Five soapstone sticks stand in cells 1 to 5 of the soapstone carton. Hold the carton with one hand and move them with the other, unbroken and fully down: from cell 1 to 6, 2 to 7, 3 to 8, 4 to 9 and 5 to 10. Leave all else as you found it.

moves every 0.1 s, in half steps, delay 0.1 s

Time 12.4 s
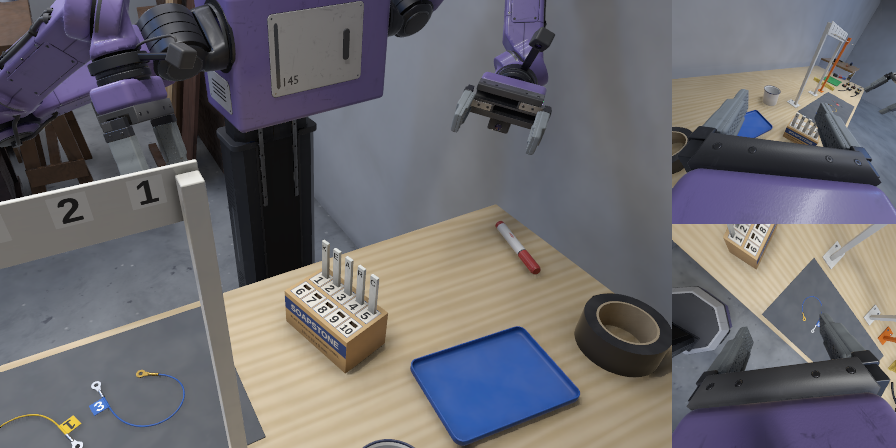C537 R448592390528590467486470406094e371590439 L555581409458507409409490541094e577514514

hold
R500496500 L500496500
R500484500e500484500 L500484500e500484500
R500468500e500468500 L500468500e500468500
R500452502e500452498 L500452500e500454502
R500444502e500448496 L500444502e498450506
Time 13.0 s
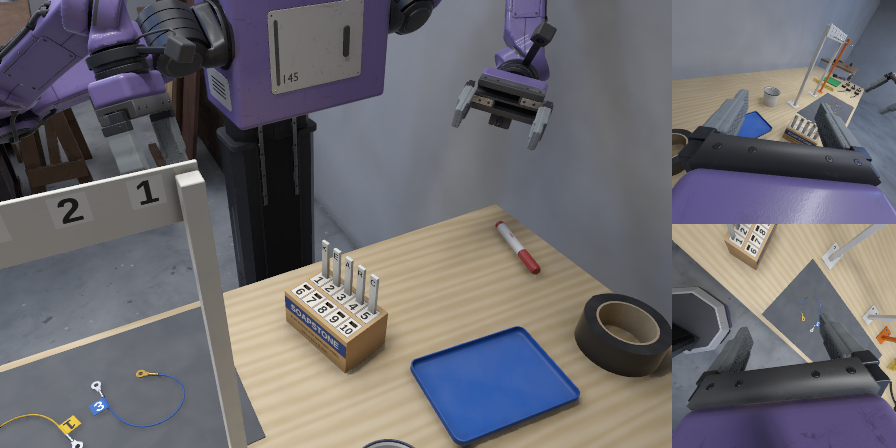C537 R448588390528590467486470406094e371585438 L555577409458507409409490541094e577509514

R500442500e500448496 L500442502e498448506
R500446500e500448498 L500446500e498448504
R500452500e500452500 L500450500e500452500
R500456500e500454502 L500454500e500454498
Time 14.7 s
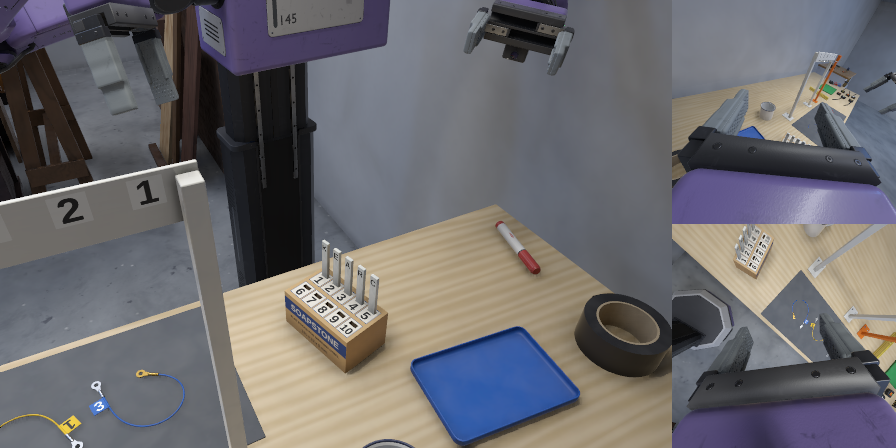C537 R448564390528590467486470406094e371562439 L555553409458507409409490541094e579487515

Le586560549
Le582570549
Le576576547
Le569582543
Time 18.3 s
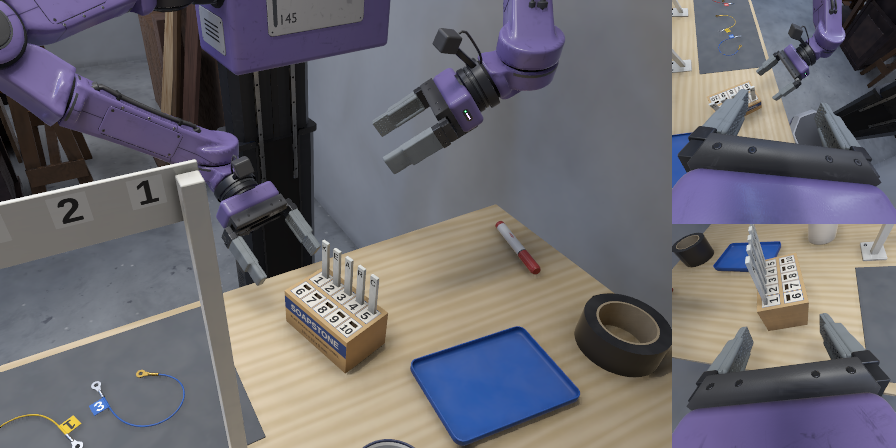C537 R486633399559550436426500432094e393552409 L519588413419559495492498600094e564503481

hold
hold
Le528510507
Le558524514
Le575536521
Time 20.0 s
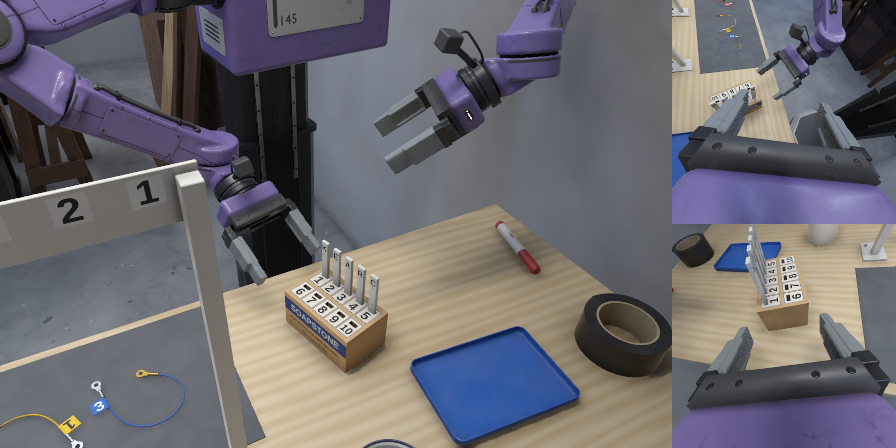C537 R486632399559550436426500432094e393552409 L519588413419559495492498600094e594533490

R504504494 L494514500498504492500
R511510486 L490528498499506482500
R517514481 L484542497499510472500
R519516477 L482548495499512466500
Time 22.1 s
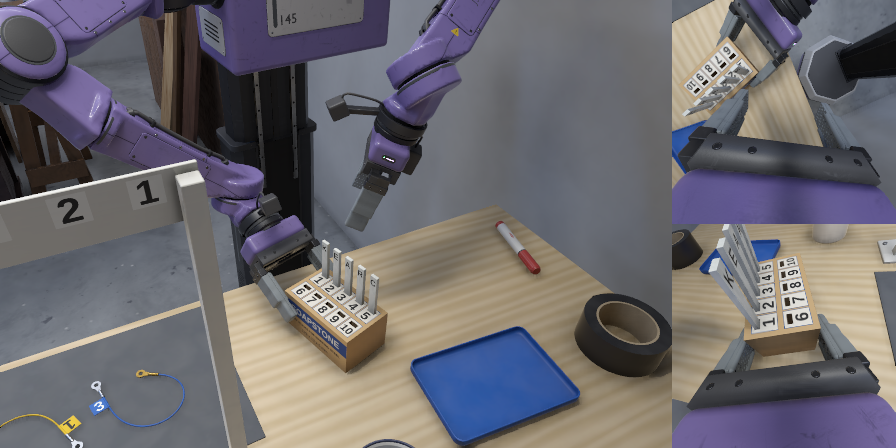C537 R496641387559550436426500432083e408554402 L511612410467594504513500599094e567522472

R500500500500500500504
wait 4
R508500506500492500500
R515500515500482500500
R527500525500470500500
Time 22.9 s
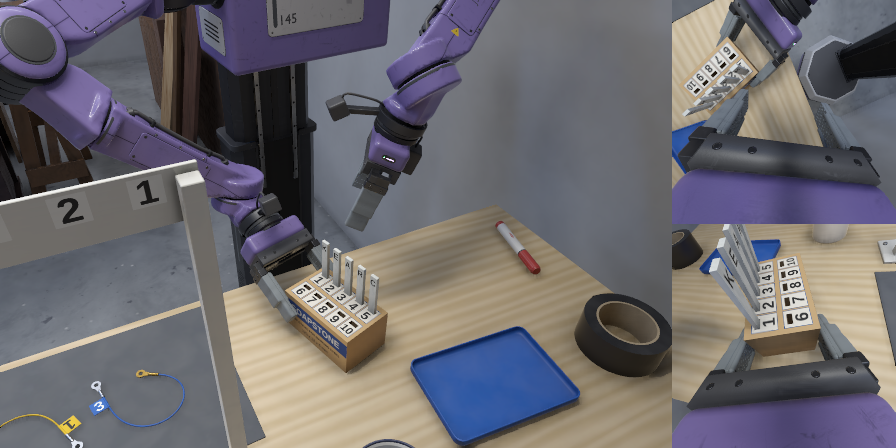C537 R497641388560550438428500430082e407554402 L511612410466594504513500599094e567522472

R537500531500462500500
R541500536500458500500
R541500535500456500500
R539500537500456500500
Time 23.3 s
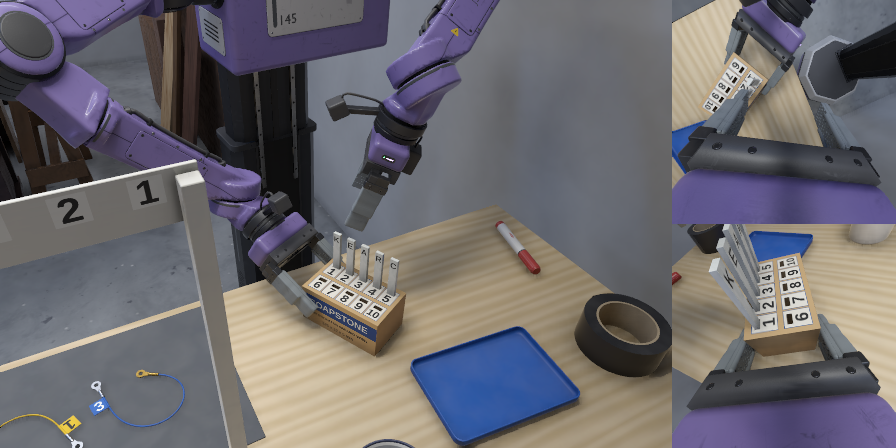C537 R503641394573550454447500415082e407553402 L511612410466594504513500599094e567522472

R539500537500456500500
R539500537500456500500
R539500535500456500500
R529500529500466500500
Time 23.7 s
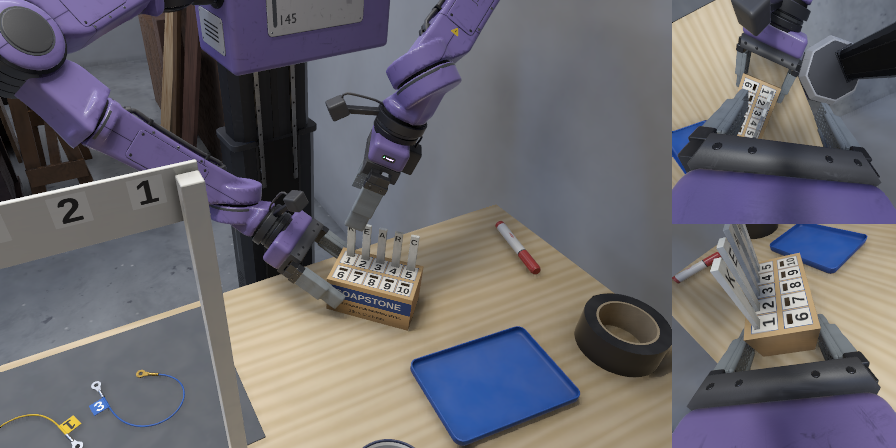C537 R511641400583550477473500404082e409552401 L511612410467594504513500599094e567522472

R519500521500478500500
R508500510500488500500
R504500504
hold
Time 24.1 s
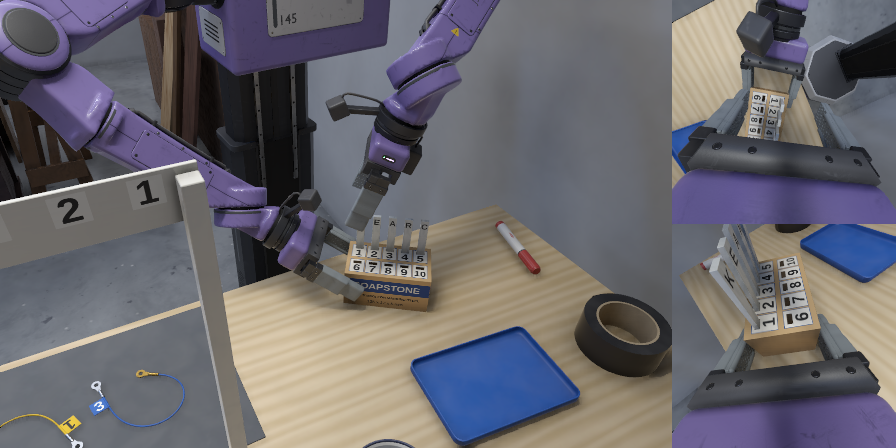C537 R514641404586550489487500401082e409553401 L511612410466594504513500599094e567522472

hold
L500514500500500500460
L500528500500502500460
L498540500500504500460
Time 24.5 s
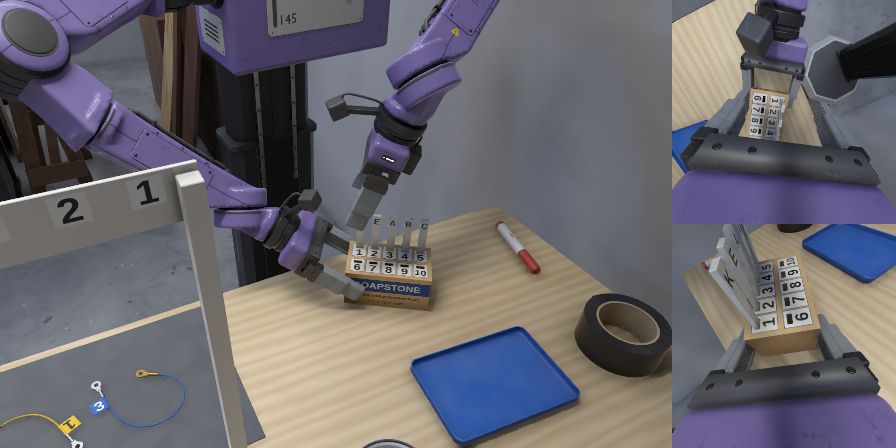C537 R514641404586550489487500401082e409553401 L511615410467594504513500599054e567524472

L498542498500504500466
L498536500
L500528500500502500500
L500518500
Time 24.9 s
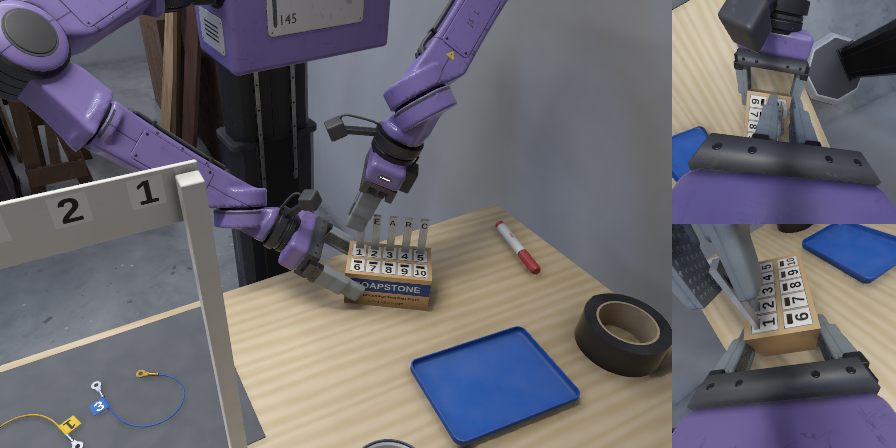C537 R514641404586550489487500401082e409553401 L510621410467594505515500599020e566528470

hold
hold
L500500500
L500500500500500500480
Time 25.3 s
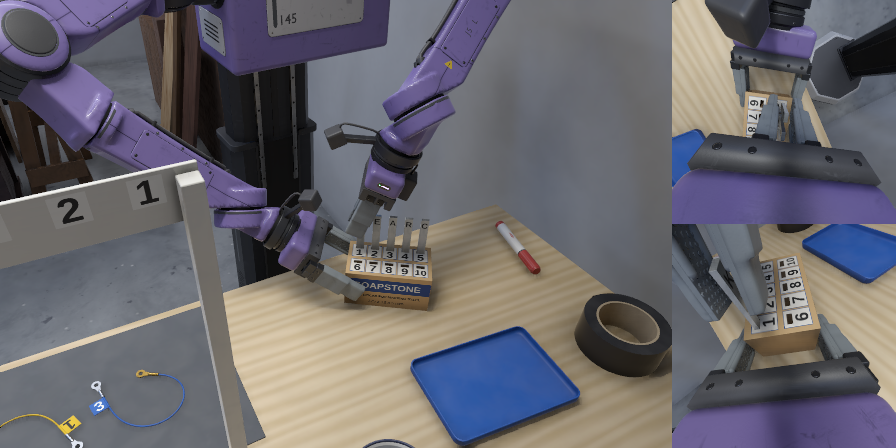C537 R514641404586550489487500401082e409553401 L510623410467594505516500599020e566529470

hold
hold
hold
L500492500
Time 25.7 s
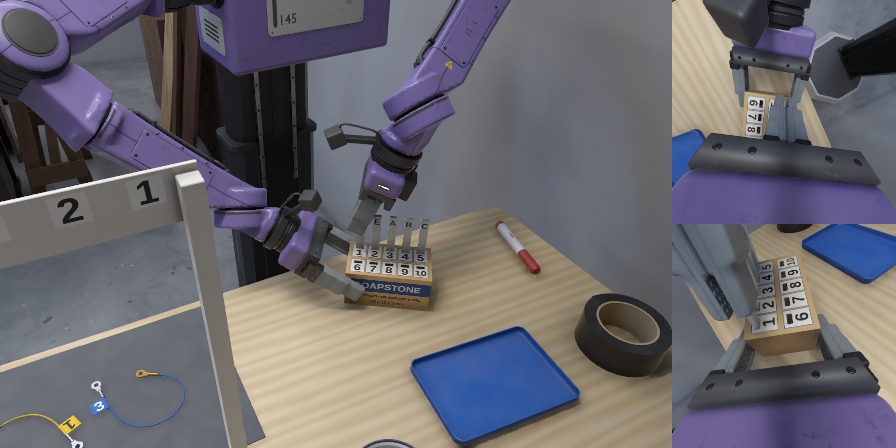C537 R514641404586550489487500401082e409553401 L510623410467594506516499599004e565529470

L500478500
L500458498e508480508
L500440500e510470512
L500432500e509464514
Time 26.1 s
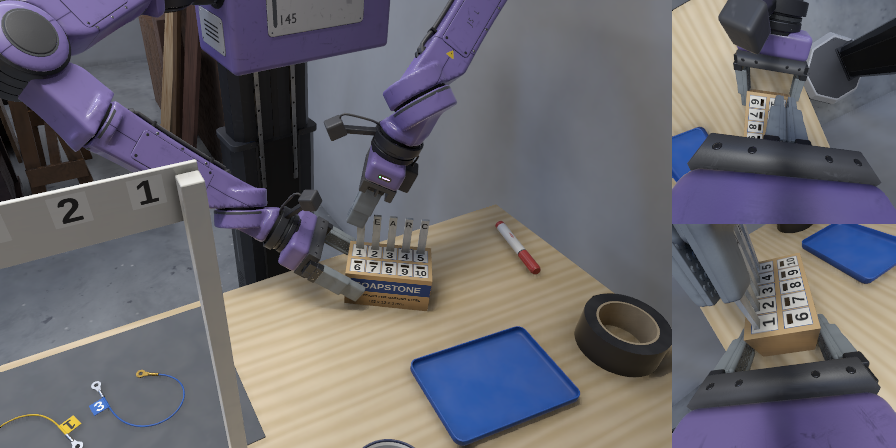C537 R514641404586550489487500401082e409553401 L510616410467594506516499599004e566525471

L500434500e507466514
L500448498e504472512
L500462498e502480508
L498476488e494494500
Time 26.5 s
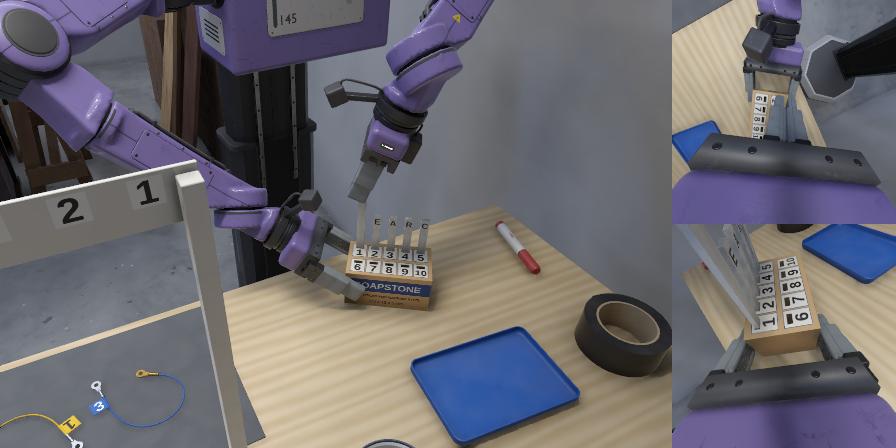C537 R514641404586550489487500401082e409553401 L510606410467594505516500599004e567520473

L495488472
L492498458
L492504456
L495510466
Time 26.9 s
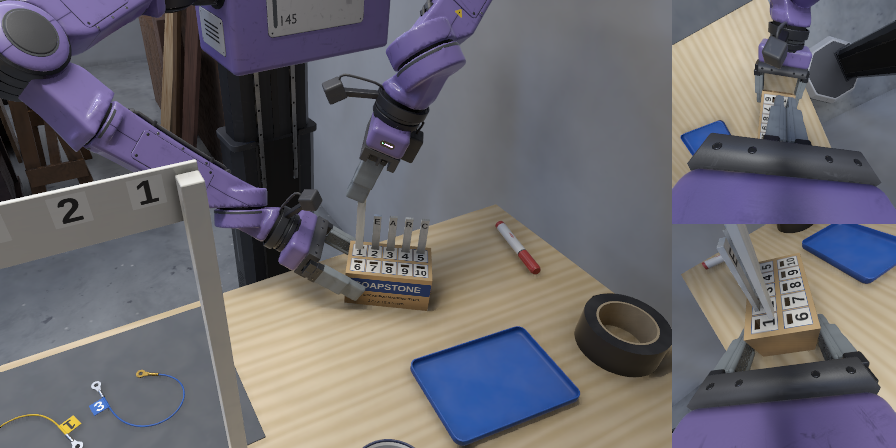C537 R514641404586550489487500401082e409553401 L509605403467594506516499599004e563523470

L499510482
L500508494
L500504500
hold
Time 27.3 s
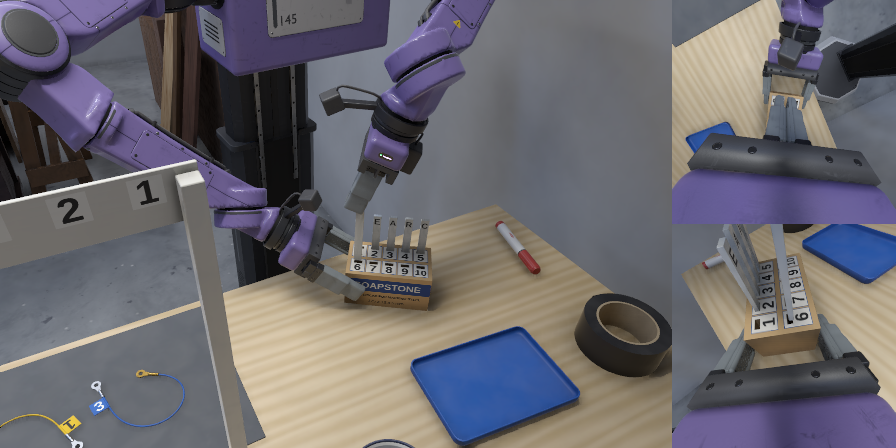C537 R514641404586550489487500401082e409553401 L509606401467594506516500599004e561525469

hold
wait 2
L502502500
L504506502
L504508502
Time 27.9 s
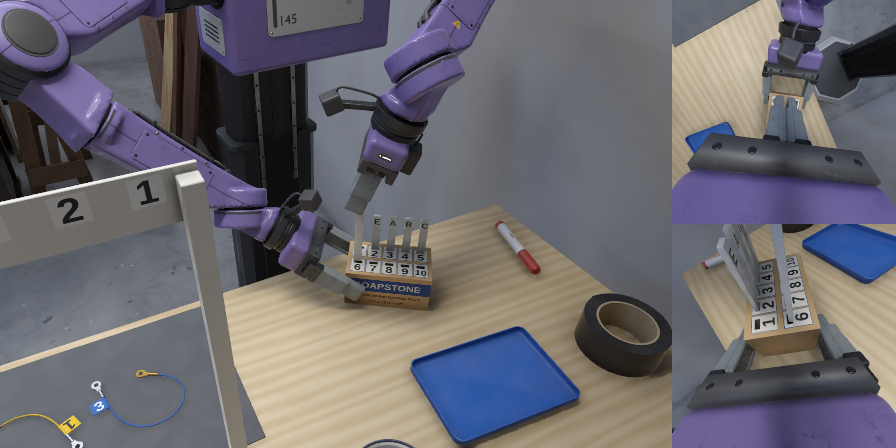C537 R514641404586550489487500401082e409553401 L509607401467594506516500599004e561525469

L502510502
L502510502
hold
hold
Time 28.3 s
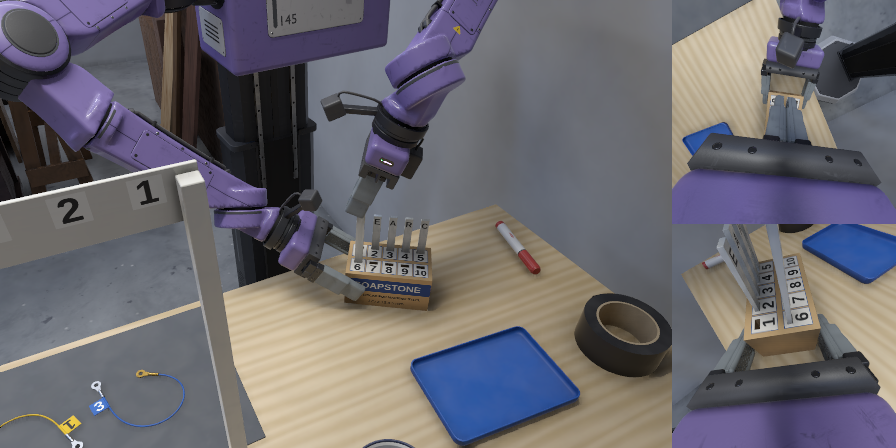C537 R514641404586550489487500401082e409553401 L509609402467594506516500599004e562526469

hold
L500512500
L500526500
L500540500
L500548500
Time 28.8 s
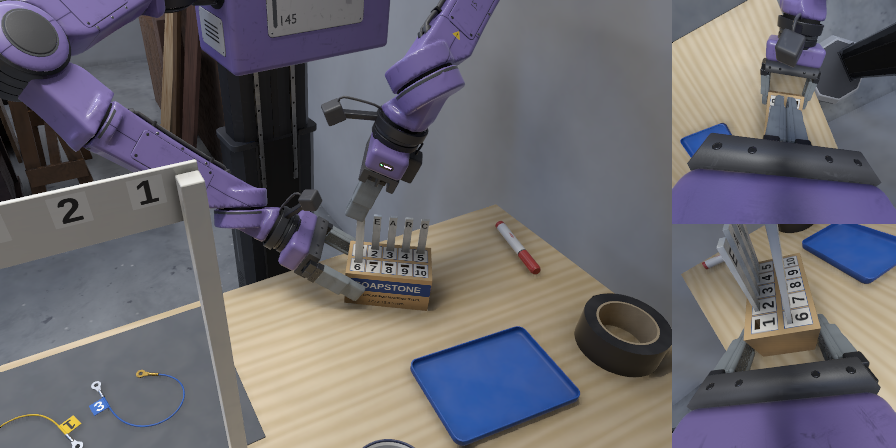C537 R514641404586550489487500401082e409553401 L509613402466594506516500599004e561528468

L500552500e500534494
L500548500
L500536500
L500524500
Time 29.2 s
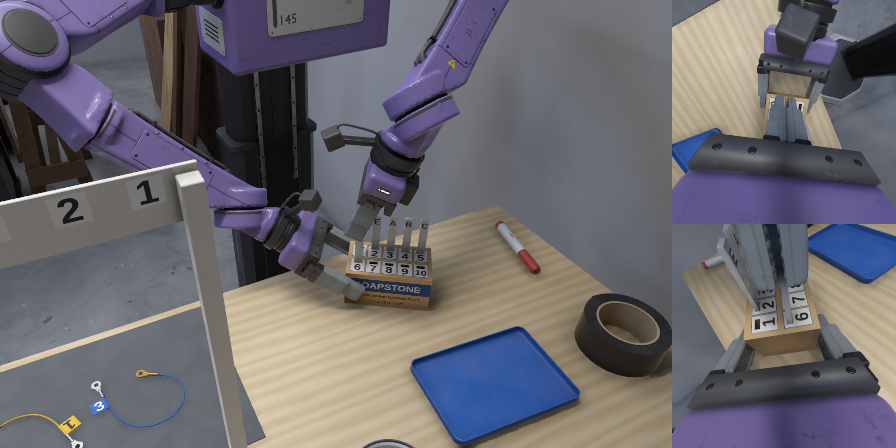C537 R514641404586550489487500401082e409553401 L509621402466594506516500599004e561534467

L500512500
hold
hold
L500502500500500500516
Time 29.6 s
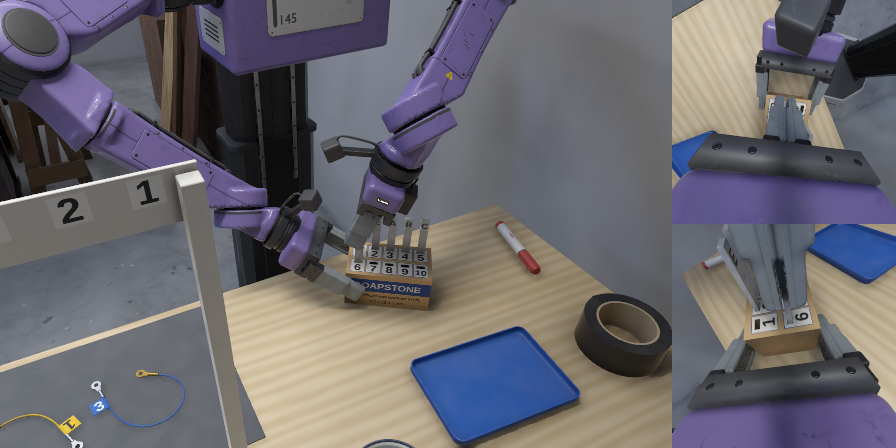C537 R514641404586550489487500401082e409553401 L509623402467594506516500599004e560535467

hold
hold
hold
L500488502
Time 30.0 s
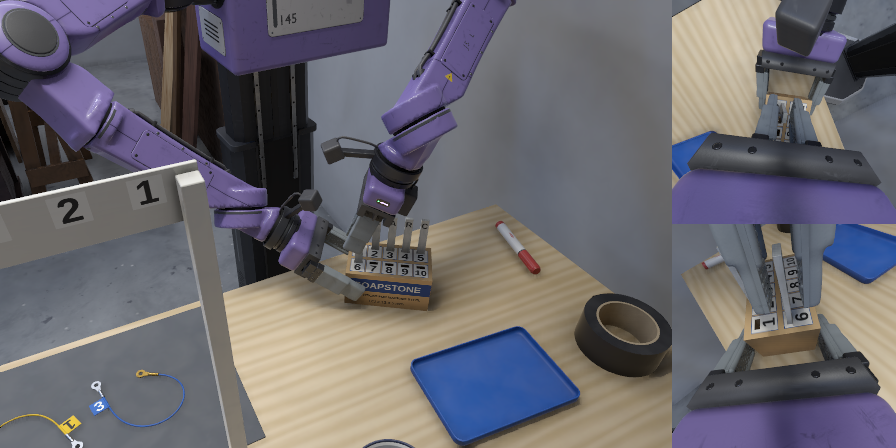C537 R514641404586550489487500401082e409553401 L509623402467594506516500599020e560535467

L500472500
L502456500
L502448502
L508452508
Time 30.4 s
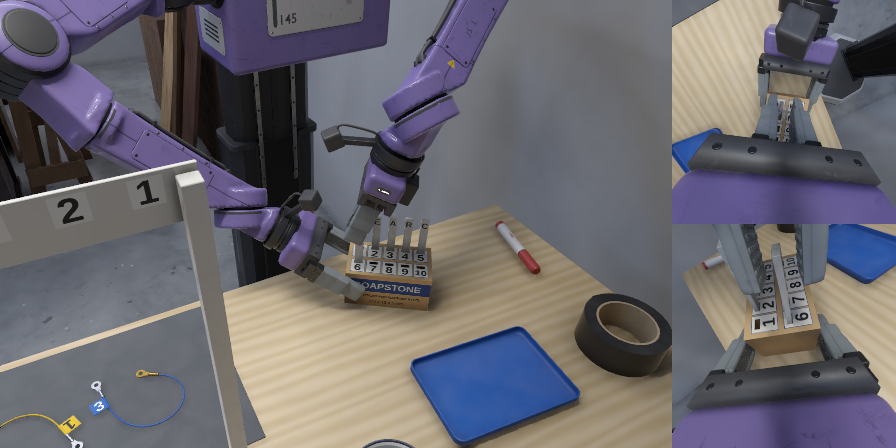C537 R514641404586550489487500401082e409553401 L509616402467594505515500599020e561530468

L519464519
L531480527
L537494533e543480526
L533510529e537494519
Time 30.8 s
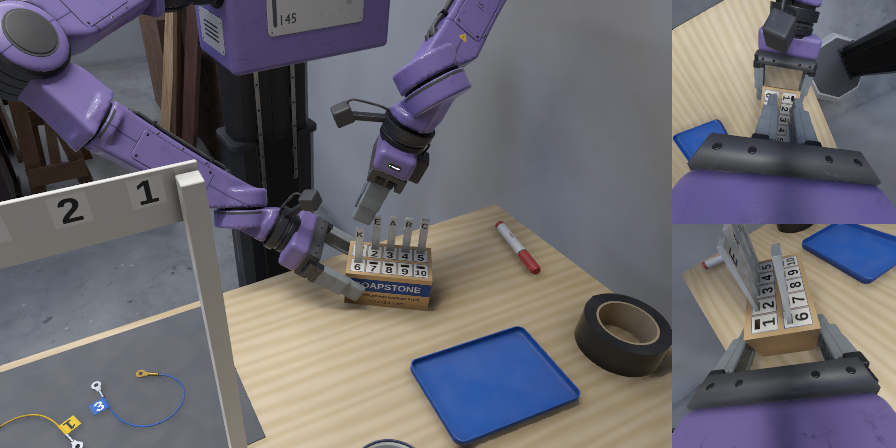C537 R514641404586550489487500401082e409553401 L514612406467594505516500599020e567525471

L523528521e526508511
L514536512
L506536506500500500500
L502526502
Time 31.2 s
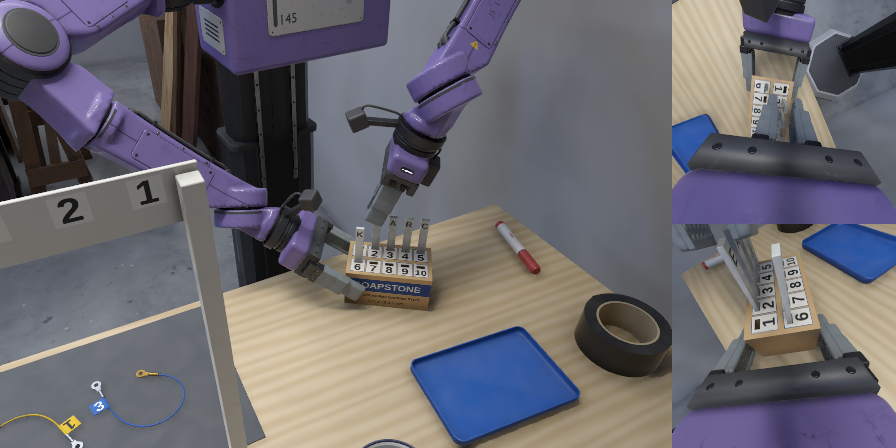C537 R514641404586550489487500401082e409553401 L517617409467594505516500599020e570527472

L500514500
L500506500
hold
hold
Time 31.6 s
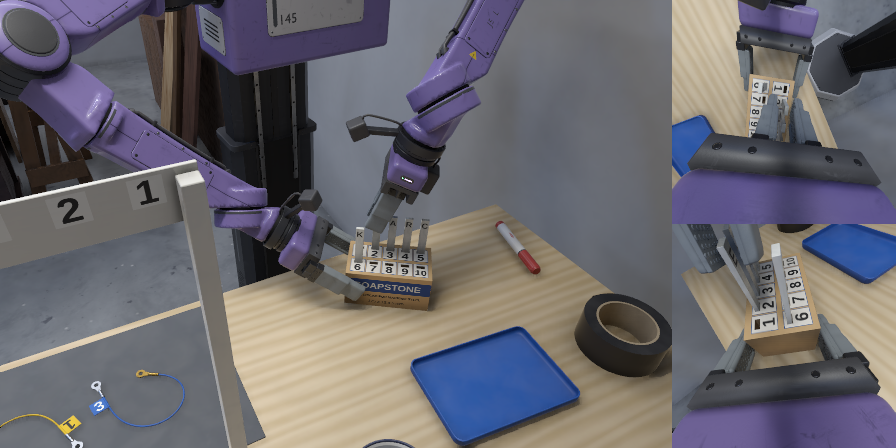C537 R514641404586550489487500401082e409553401 L517619409466594505516500599020e570528472

hold
L502500502500498500500
L504502504500494500480
L504502504
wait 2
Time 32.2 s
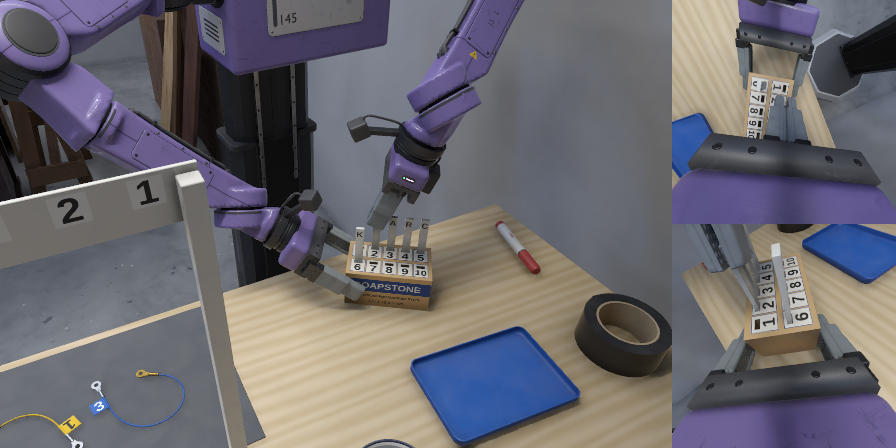C537 R514641404586550489487500401082e409553401 L518619410466594504513500599004e570527472

L500498500
L500486500
L500470500
L500448500
